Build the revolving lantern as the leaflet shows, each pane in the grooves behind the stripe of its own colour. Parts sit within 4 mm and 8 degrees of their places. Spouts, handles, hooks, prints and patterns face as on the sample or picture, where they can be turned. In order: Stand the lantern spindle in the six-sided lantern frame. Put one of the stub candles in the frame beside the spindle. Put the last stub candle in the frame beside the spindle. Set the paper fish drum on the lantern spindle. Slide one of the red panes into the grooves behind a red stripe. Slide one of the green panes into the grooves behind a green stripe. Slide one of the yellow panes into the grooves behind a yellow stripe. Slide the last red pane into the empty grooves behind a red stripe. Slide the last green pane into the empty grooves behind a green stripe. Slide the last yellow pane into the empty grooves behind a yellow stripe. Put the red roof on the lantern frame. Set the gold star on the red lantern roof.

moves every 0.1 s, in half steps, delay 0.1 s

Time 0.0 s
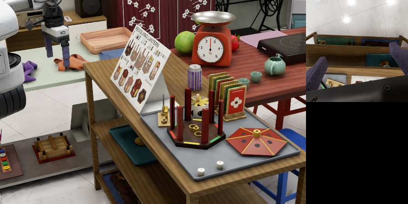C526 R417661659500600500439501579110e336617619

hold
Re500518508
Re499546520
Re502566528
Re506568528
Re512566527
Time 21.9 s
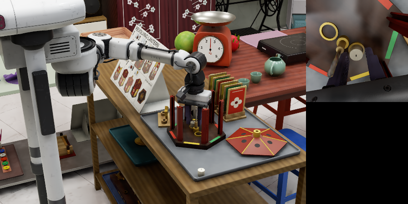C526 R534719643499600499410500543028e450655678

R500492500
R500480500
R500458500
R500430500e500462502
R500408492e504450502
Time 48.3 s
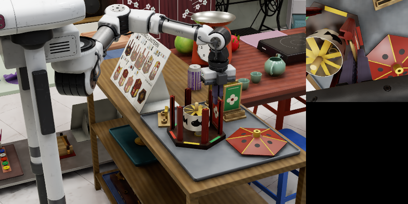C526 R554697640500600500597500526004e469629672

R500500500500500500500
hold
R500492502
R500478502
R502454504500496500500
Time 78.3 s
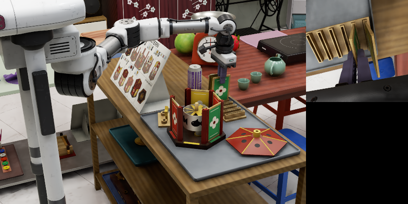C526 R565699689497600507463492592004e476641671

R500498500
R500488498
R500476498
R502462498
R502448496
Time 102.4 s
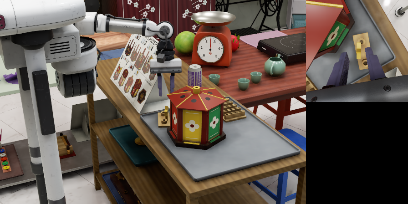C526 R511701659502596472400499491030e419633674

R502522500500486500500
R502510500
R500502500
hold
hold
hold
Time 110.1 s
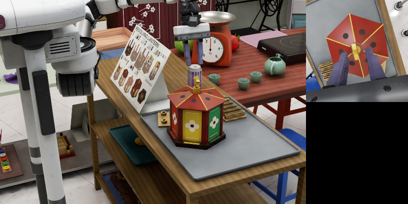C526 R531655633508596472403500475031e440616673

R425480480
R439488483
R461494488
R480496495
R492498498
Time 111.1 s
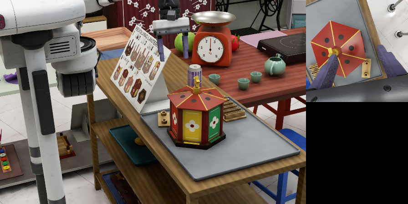C526 R517651629507596472403500475070e427617672

hold
hold
hold
hold
hold
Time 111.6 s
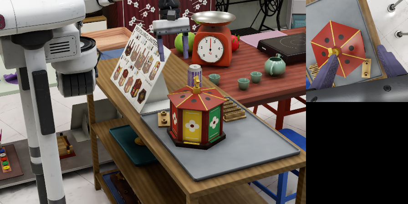C526 R517651629507596472403500475070e428617672

done
